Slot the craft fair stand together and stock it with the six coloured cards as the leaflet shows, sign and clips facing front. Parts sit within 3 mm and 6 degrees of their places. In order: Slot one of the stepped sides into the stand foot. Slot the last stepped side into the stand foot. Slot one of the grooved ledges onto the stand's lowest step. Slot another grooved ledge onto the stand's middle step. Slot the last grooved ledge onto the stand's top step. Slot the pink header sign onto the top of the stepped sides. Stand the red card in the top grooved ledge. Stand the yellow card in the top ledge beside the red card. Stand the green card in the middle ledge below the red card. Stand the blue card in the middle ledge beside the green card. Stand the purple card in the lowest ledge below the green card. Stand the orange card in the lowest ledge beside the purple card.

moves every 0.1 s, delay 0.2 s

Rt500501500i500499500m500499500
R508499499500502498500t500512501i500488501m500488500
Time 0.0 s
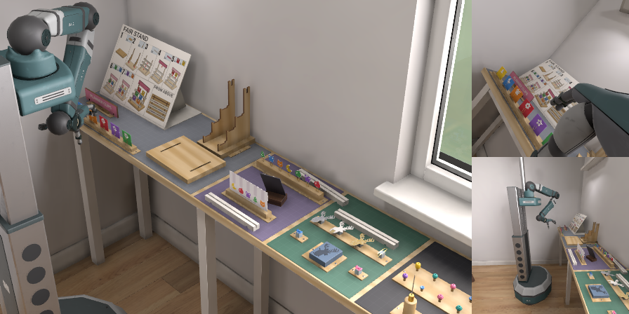C532 R366819803509588546527453584097t515488623i521606624m504606625e373723813

R520498498499505494500t500511501i500487501
R534496498497508490500t500514501i500487501m500488500
R544495497496510488500t500513500i500488500m500488500
R548494497496510487500t500512500i500489500m500488500
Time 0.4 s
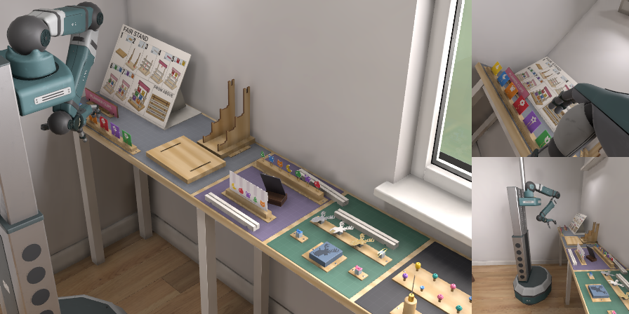C532 R374819802518588544528452583079t515500624i521592626m504594625e381721811

R547494497495509487500t500512500i500490500m500488500
R541495497495507489500t500511500i500489500m500488500
R533496497496506491500t500510500i500488500m500488500
R522498498497504494500t500509500i500494500m500493500
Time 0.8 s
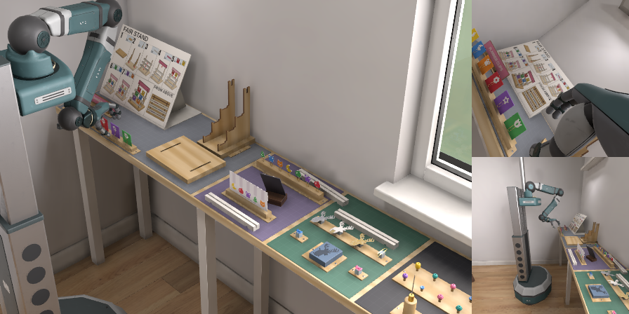C532 R391816801537586536530452583053t515513625i521580626m504581625e394717806

Rt500502500i500495500m500495500
Rt500503500m500497500
Rt500502499i500496499
Rt500501500i500499500
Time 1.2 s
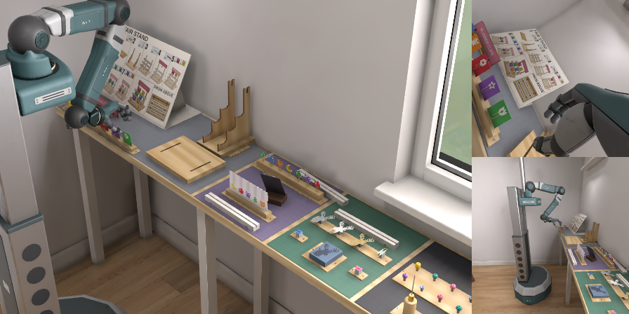C532 R399816801544584532530453583035t515521625i521571626m504572625e401713802

Rt500506499i500496499m500498499 B500500502
Rt501513497i500491498m500495498 B501500506
Rt500501500i500501500m500499500 B502500513
Rm500501501 B503500521
B503500529
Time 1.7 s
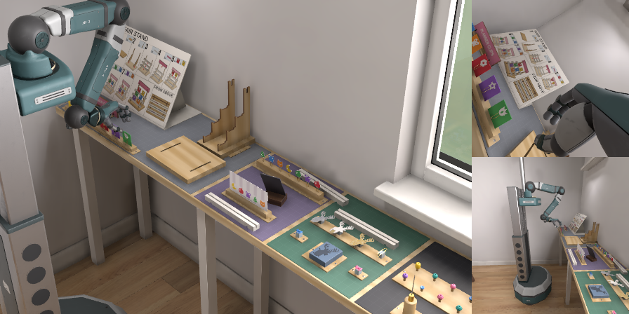C532 R398816801544584532530453583024t515528623i521565625m504568624e401713803

B504500535
B505500541
R500499500500500500500 B506500547
R500500501 B506500553
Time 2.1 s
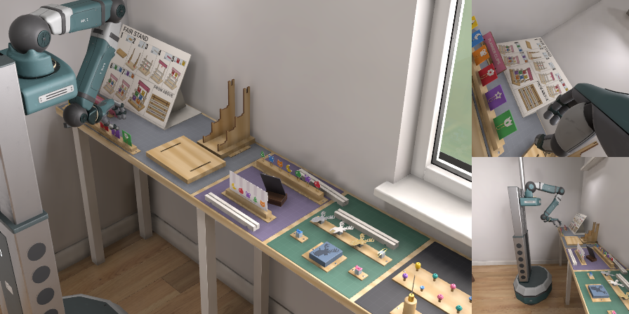C532 R393816806541584535524453585029t515525624i521569625m504569625e396713808

B507500558
R499500500 B507501564
B508501568
B509501573
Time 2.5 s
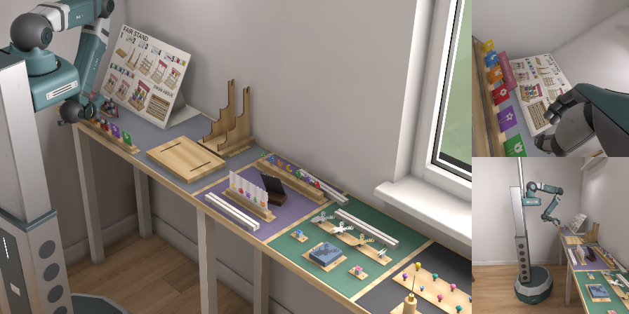C532 R383816815536584541511453588029t515525624i521569625m504569625e385713817

B509501576
B509501580
B510501583
B511501585
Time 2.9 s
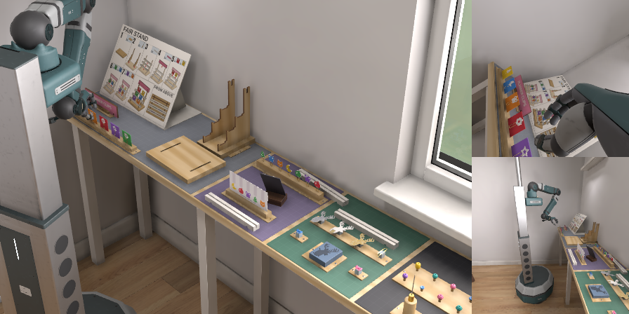C532 R365816824526584547493453588029t515525624i521569625m504569625e367713826

B511501586
B510501589
B510501590
R499500499 B510501590
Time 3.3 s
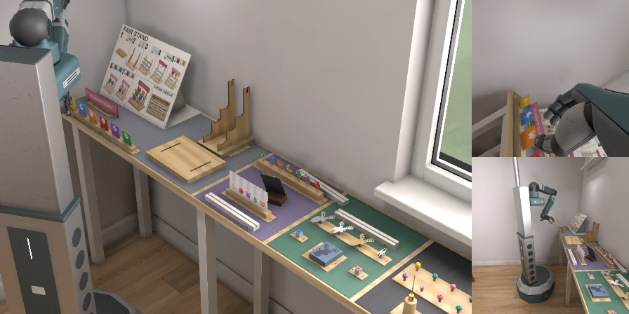C532 R341816830513584553469453583029t515525624i521569625m504569625e338713833

B511501589
B511501588
B511501586
B510501585
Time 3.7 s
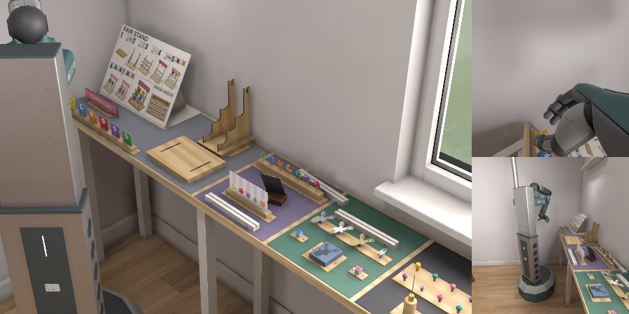C532 R319816830500584554451453573029t515525624i521569625m504569625e319713833

B509501583
B509501580
B509501576
B509501572
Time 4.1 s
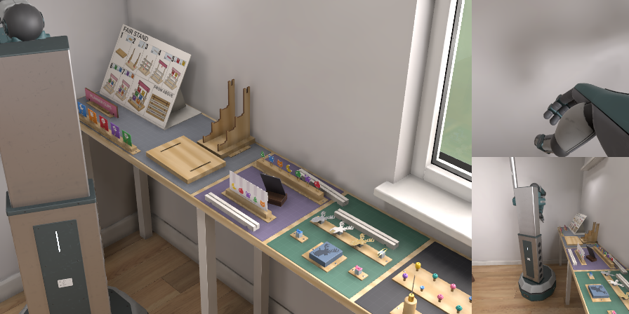C532 R297816825487584553435453559029t515525624i521569625m504569625e296713828

B508501568
B507501562
B507501558
B506501552
